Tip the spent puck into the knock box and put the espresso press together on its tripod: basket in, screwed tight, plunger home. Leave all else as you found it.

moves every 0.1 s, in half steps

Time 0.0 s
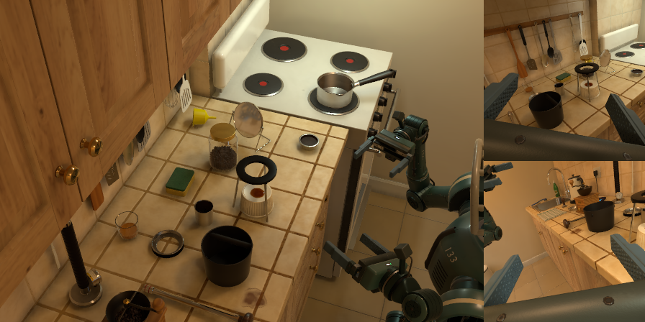C543 R593787557431507428428504569110e651855595 L556752460443508582577538551110e579813379

hold
R500498500 L500498500
R500490500e500490500 L500490500e500490500
R500480500e500480500 L500480500e500480500
R500470500e501470498 L500470500e500470500
R500464500e501462498 L500462500e500462500
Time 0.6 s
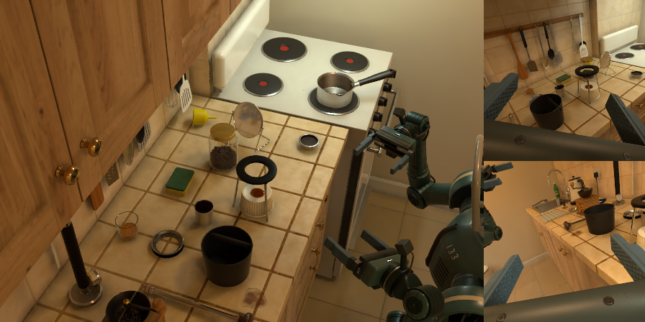C543 R593782557431507428428504569110e651851595 L556748460443508582577538551110e579809379

R500456500e499456502 L500454500e500454500
R500448500e495450506 L500448500e498446499
R500448500e495450506 L500450500e498450499
R500456500e499456502 L500456500e500456500
R500460500e500460500 L500460500e500460500
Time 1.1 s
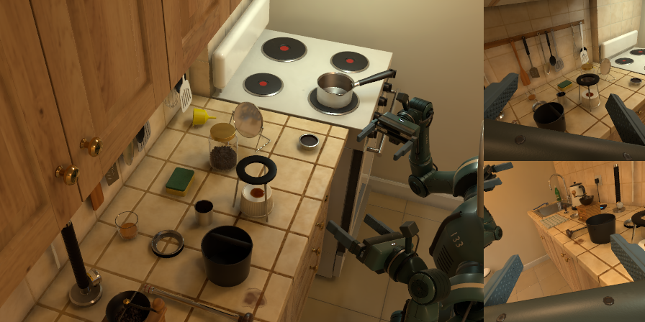C543 R593769557431507428428504569110e650838596 L556735460443508581577538551110e579796379

R500462500e501462498 L500462500e500462500
R500460500e501460498 L500460500e500462500
R500458500e500458500 L502458501e500458500
R500460500e500460500 L502460501e500460500
R500462500e501462498 L500464500e500464500
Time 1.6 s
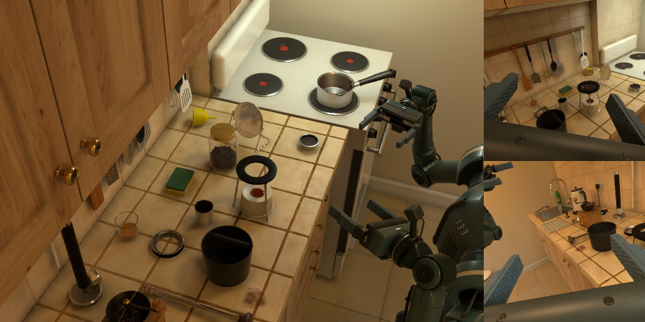C543 R593758557431507428428504569110e650827596 L556723460443508582577538551110e579784379

R500460500e501460498 L500460500e500460500
R500458500e500458500 L500458500e500456500
R500456500e499456502 L500456500e500456500
R500456500e499458502 L500456500e500458500
R500460500e501460498 L500460500e500462500
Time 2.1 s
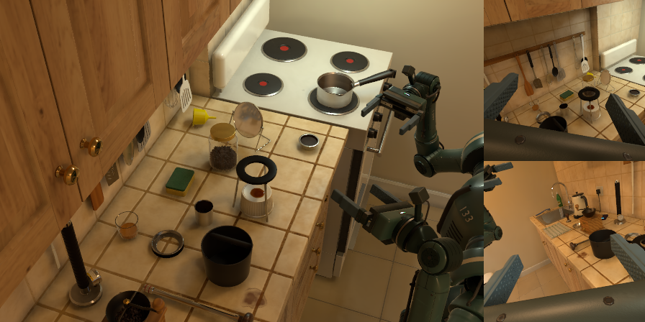C543 R593747557431507428428504569110e650815596 L556712460443508582577538551110e579773379

R500460500e501460498 L500460500e500460500
R500458500e500458500 L500458500e500458500
R500458500e500458500 L500458500e500458500
R500458500e500458500 L500458500e500458500
R500460500e501460498 L500460500e500460500
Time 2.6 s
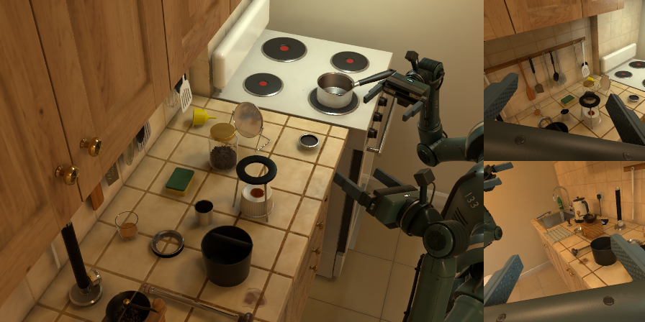C543 R593735557431507428428504569110e650804596 L556701460443508582577538551110e579762379

R500460500e501460498 L500460500e500462500
R500466500e504464495 L500464500e500466500
R500474500e505472491 L500474500e502474501
R500482500e503482492 L500484500
L500492500
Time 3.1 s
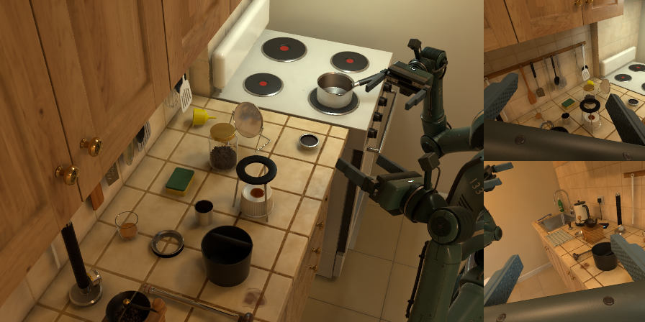C543 R593727557431507428428504569110e651795595 L556693460443508582577538551110e579754379

hold
hold
hold
hold
R500500500
R498504499499498502500e512502502
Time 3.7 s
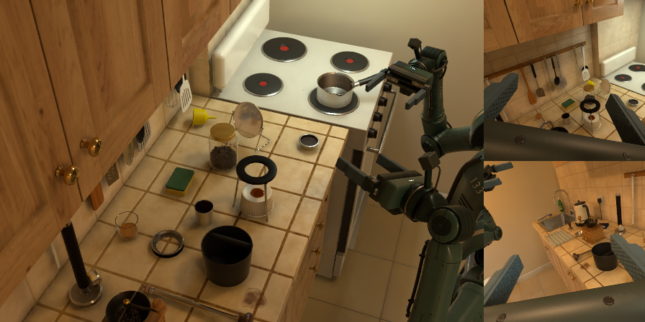C543 R593727557431507428428504569110e651795595 L556692460443508582577538551110e579753379

R497510498499496502500e525506504
R496516499496496502500e537508504
R493522499495494503500e553510504
R490528500492494504500e565508506
R488534503489496504500e573506505
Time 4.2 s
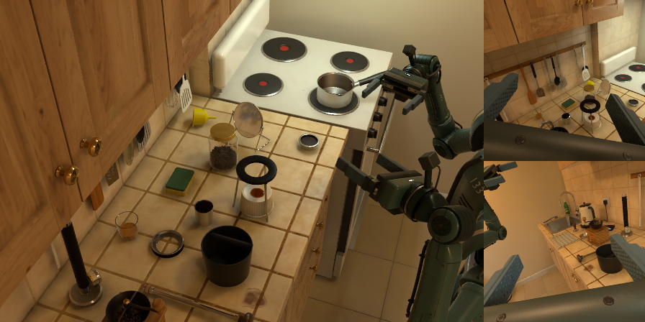C543 R592732557435502424424505565110e663797596 L556692460443508582577538551110e579753379

R484540508488498506500e580500505
R480546512486502504500e585492506
R479554517484508500500e585486506
R477562523486514499500e585478506
R476572527488518496500e581470508
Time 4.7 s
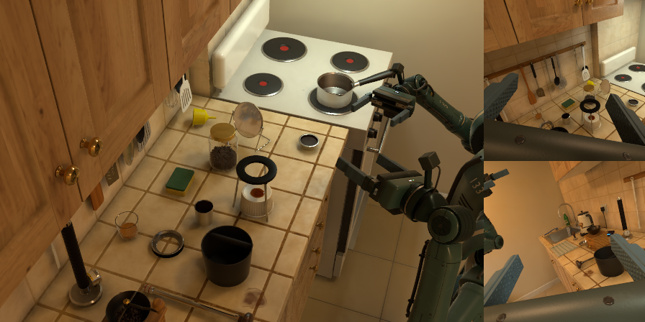C543 R586746560431491428427512567110e685794597 L556692460443508582577538551110e579753379

R478580531489522491500e573464507
R481584533492524488500e565462508
R485588534497524488500e554458510
R491588534500524487500e545460508
R498584532501522486500e538462507
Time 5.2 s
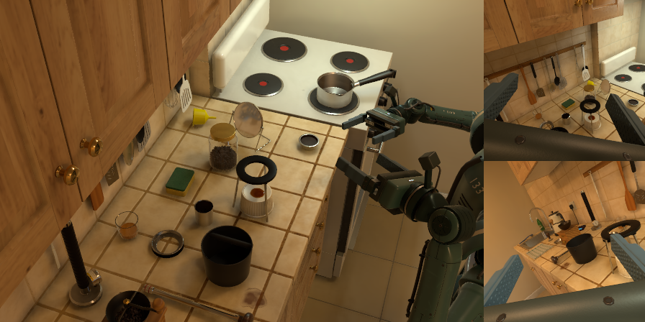C543 R582769569417494445445523580110e702784599 L556692460443508582577538551110e579753379

R502574527502518484500e527466508
R502560520503514487500e519472508
R502542514503510492500e511480506
R501524508502506494500e506488505
hold
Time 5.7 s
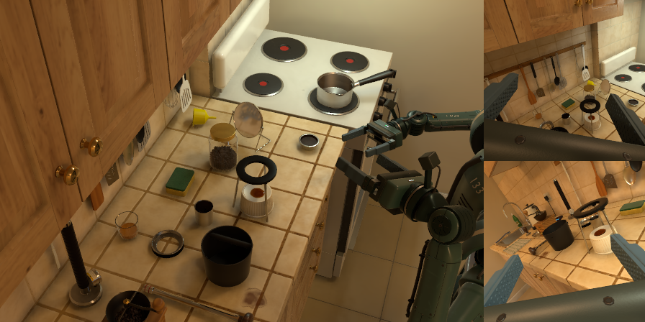C543 R582783574411503455458526587110e706778601 L556692460443508582577538551110e579753379

hold
hold
hold
R499498502
R494496511500504503500
R483490525498512506500e493506499
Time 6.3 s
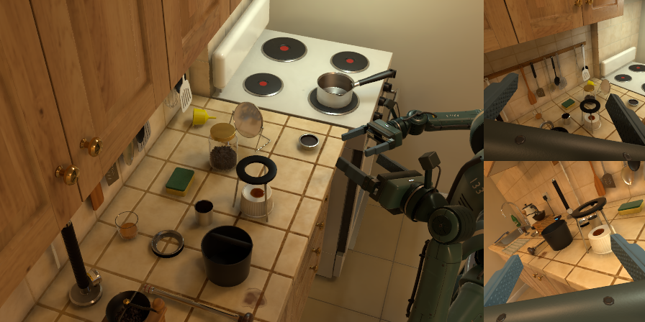C543 R582783575410504457459526587110e706779601 L556692460443508582577538551110e579753379

R469486542495522509500e486508502
R460484560495530509500e479512504
R456486578494536508500e473516504
R452490592494542508500e469516506
R452500605493548502500
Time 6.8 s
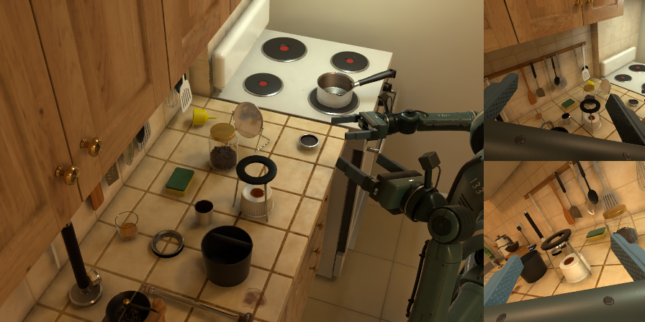C543 R571779593401494484483529594110e700782602 L556692460443508582577538551110e579753379

R454514612492552494500
R460528611493554487500e454518507
R465544608493554477500e447518506
R474560597491548467500e445512508
R483570579490542458500e446504510
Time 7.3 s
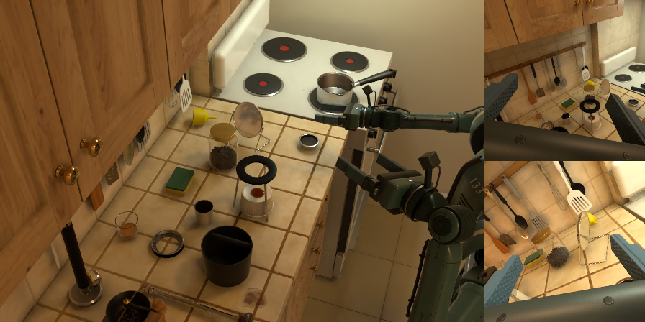C543 R560788622406512531533533588110e687786604 L556692460443508581577538551110e579753379

R491578559490534451500e443500511
R499578540488524447500e446498510
R504572524488518444500e446494510
R509562507488510447500e451490510
R515552497490504451500
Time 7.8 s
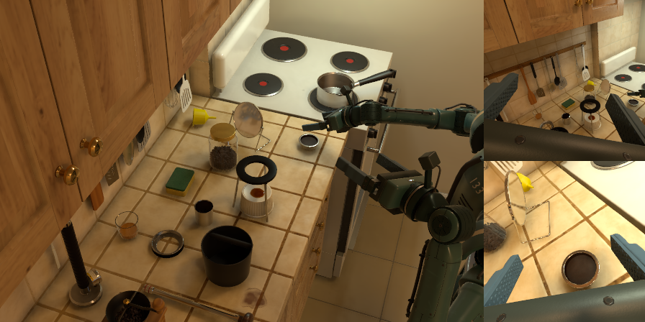C543 R559808632431556546563516576110e672785607 L556692460443508582577538551110e579753379

R517542491489500456500
R514530488489498463500
R513522487492496471500
R510514490495496481500
R507506495496498489500 L500500500
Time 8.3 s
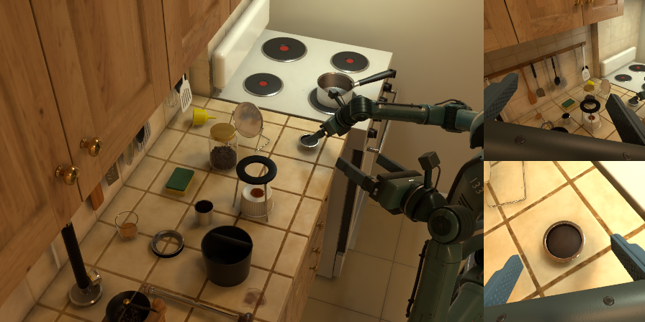C543 R563816629451578540564501577110e664782608 L556692460443508582577538551110e579753379

hold
hold
R497500500500500500485
R492506504
R484516510
